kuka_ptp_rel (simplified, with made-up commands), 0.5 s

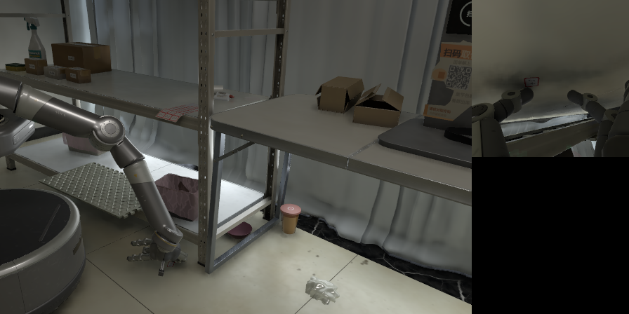R joints -12 110 -36 56 -56 -84 -26, 579 91 23, -7 65 -76, -97 13 20, 58, tips 0 -41 166, 30 125 157, 0 40 169, -30 125 157. Torso joints 327. Camera 614 -1237 957, 17 92 -36, 99 -16 3

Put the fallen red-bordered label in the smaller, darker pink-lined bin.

PTP_REL {A1 0.04, A2 -0.48, A3 0.00, A4 0.85, A5 0.01, A6 -0.31, A7 -0.36}
GRIP(60.9)
SET_thumb({thumb_x 0.0, thumb_y -1.2, thumb_z 0.9})
